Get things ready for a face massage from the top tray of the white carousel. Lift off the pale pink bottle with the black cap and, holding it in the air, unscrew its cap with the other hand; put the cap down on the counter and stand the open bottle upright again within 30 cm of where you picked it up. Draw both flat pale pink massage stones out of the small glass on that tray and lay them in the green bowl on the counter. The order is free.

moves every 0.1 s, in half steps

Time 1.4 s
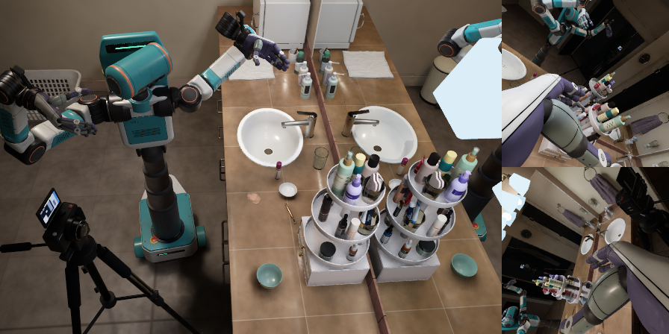C549 R400694466594508533528534411093t515490622i521603619m504605623r487605619l472601598e326760490 L530710549529519406408477468093t515510622i521397619m504395623r487394619l472399598e511753640

hold
R501496502 L501496502
R499488502e497488503 L499488502e503492497
R499478502e495476506 L499478502e507482496
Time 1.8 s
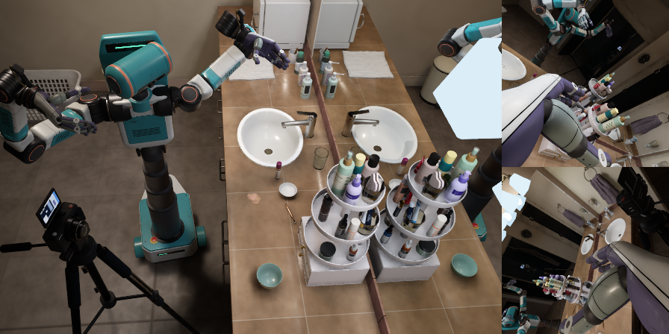C549 R400692466594508533529535411093t515490622i521603619m504605623r487605619l472601598e325758490 L530708549529519406408477468093t515510622i521397619m504395623r487394619l472399598e511752640

R499468502e495466506 L501470502e508472498
R499460502e495458506 L501460502e506462498
R500452500e498452507 L498452501e503454497
R500448500e502448508 L498448501e501452498
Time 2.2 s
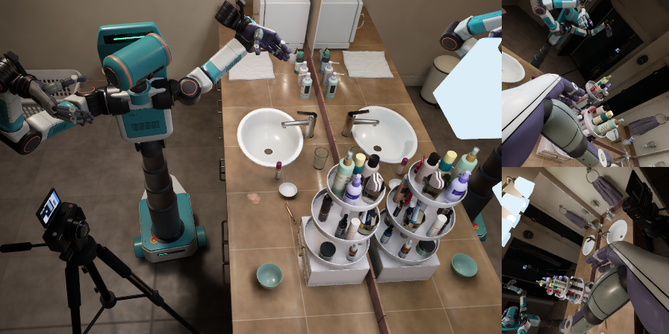C549 R400682466594508533529534411093t515490622i521603619m504605623r487605619l472601598e325749492 L530698549529519406408477468093t515510622i521397619m504395623r487394619l472399598e512744639

R500454500e502454506 L500454500e501456498
R500460500e499460504 L500460500e502462499
R500464500e499464502 L500464500e504466499
R498466501e497466503 L500466500e504466501
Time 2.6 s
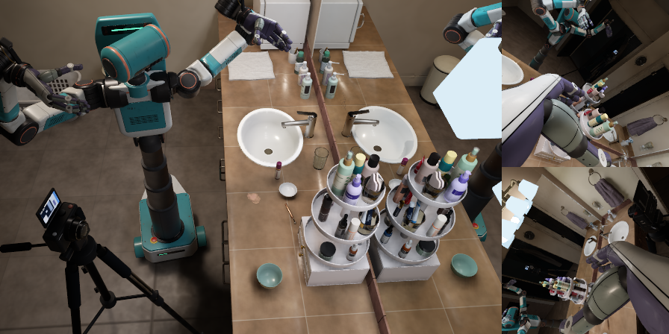C549 R400673466594508533529535411093t515490622i521603619m504605623r487605619l472601598e325739493 L530689549529519406408477468093t515510622i521397619m504395623r487394619l472399598e513735639

R498462501e497462503 L500462500e502462501
R501458502e499458502 L500458500e502460499
R501460502e499460502 L500460500e504462499
R500460500e499460502 L500460500e504462499
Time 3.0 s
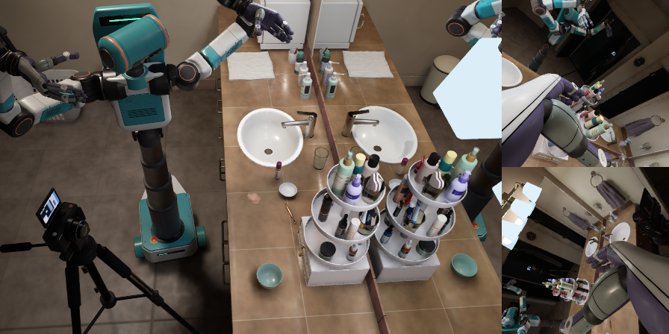C549 R400665466594508533529534411093t515490622i521603619m504605623r487605619l472601598e325730493 L530681549528519406408477468093t515510622i521397619m504395623r487394619l472399598e513726639

R500458500e499458502 L500458500e502460499
R500460500e499460502 L498460501e504462499
R500462500e498462501 L499462502e504464499
R500458500e501458502 L501458502e502460499
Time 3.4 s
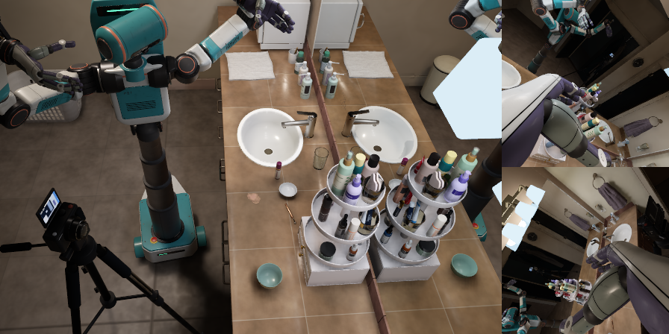C549 R400656466594508533529534411093t515490622i521603619m504605623r487605619l472601598e324721494 L530672549529519406408477468093t515510622i521397619m504395623r487394619l472399598e514717638

R500458500e499458502 L500458500e501460498
R498462501e498462501 L500462500e503464497
R498460501e498462501 L500460500e503462497
R500460500e498460501 L500460500e503462497
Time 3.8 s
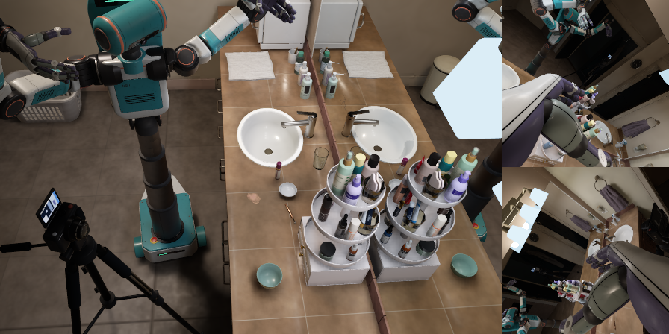C549 R400646466594508533529534411093t515490622i521603619m504605623r487605619l472601598e324712494 L530662549529519406408477468093t515510622i521397619m504395623r487394619l472399598e514708638

R501460502e498460501 L500460500e503462497
R501464502e496464501 L498464501e505466496
R500470500e494470500 L498472501e509472495
R498482501e494480500 L500482500e509484495
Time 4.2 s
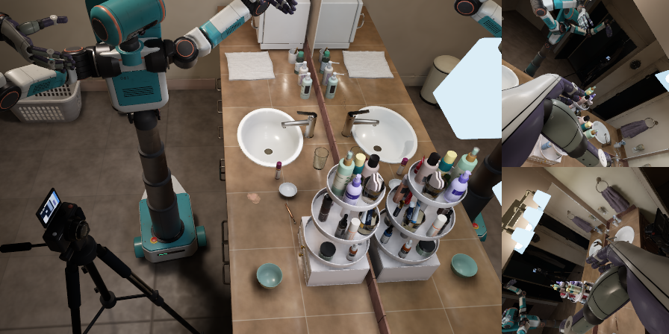C549 R400639466594508533529534411093t515490622i521603619m504605623r487605619l472601598e324704494 L530655549529519406408477468093t515510622i521397619m504395623r487394619l472399598e516700637

R500492500e496492499 Le506496494
L501496502
R500498500 L501496502
hold
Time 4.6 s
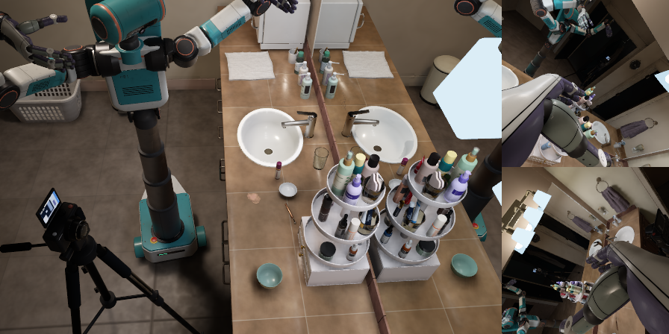C549 R400639466594508533529535411093t515490622i521603619m504605623r487605619l472601598e323703494 L531655549528519406408477468093t515510622i521397619m504395623r487394619l472399598e516700636

hold
hold
Lr500501500
Li501500500m501500500r500515503l500505503
Li502500500r500544498l502527507
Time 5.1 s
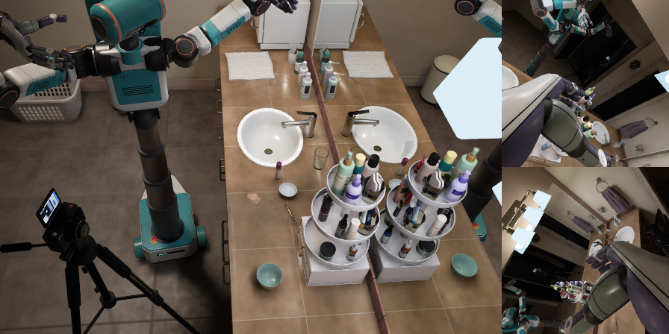C549 R400639466594508533528535411093t515490622i521603619m504605623r487605619l472601598e323703494 L531655549529519406408477468093t515510622i522397619m505395623r487405622l472402601e516700636

Li502500500m502500500r503564474l506553497
Lr504553459l509557475
Lr503526467l508538467
Lr501508481l504515479
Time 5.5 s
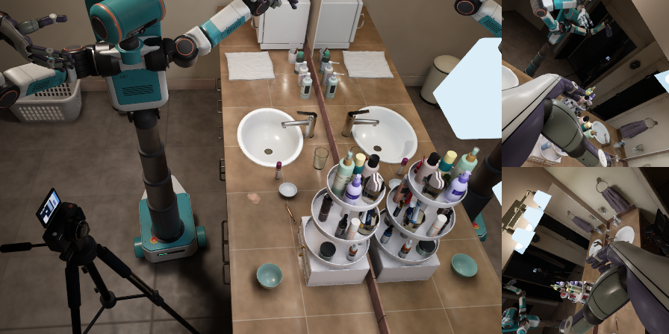C549 R400639466594508533528534411093t515490622i521603619m504605623r487605619l472601598e323703494 L530655549529519406408477468093t515510622i523397619m506395623r491467584l480465578e516700636

Ll502504490
Rt500501500i500499500m500499500r500499500l500499500 Lt500498500i500501500m500501500r501502495l502502495
R505508503t500505500i500496501m500495500r500495500l500497502 L504502499501502498500t500495500i500504501m500505500
R513520502498498501500t500508500i500493502m500492500r500492500l500495503 L509506495505504496500t500492500i500507502m500508500
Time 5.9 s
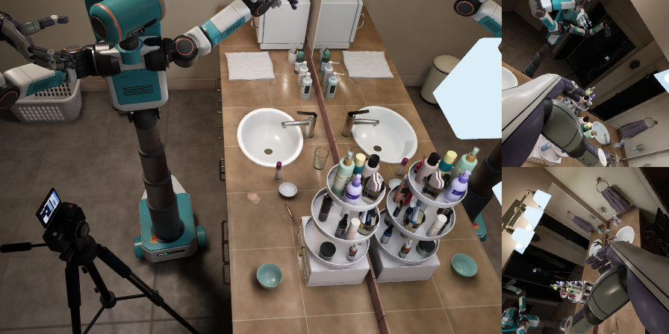C549 R401640466594508533529534411093t515494622i521601620m504602623r488602620l472599600e323704494 L531656548528519406408479468092t515506622i523399620m506398623r492469578l481468571e517700636

R523536499t500501500i500498501m501500500r500495500l500497502 L516514491512506492500t500490500i500509503m500510500
R534554500496498501500t500509501i500497501m500498500r500496500l500497502 L525520486517510488500t500490500i500508502m500511500
R544572501494496500500t500501500i500503499r500500499l501500500 L534524481521514485500t500489500i500509502m500511500
R553584503494494500500t500503500i499500500m500495500r500497500l500498501 L540528480524516482500t500489500i500509501m500511500
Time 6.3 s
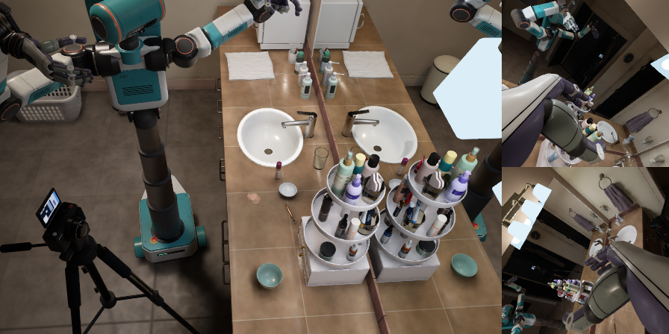C549 R409654466593509535531531410085t515499623i521599620m504599623r488597619l472596601e322713492 L537661545522531407404492475067t515493622i523411623m506412623r492469578l482468571e521705634

R557590504496494501500t500501499i500499500m500495500l500498501 L543532477526516482500t500491500i500510501m500510500
R557592504494494502500i500499501 L543534477528516481500t500493500i500510500m500511500
R556592504494494502500i500498501 L541532477528518481500t500495500i500510500m500511500
R556592504494496500500i500499500 L541532477526518482500t500495500i500508500m500511500
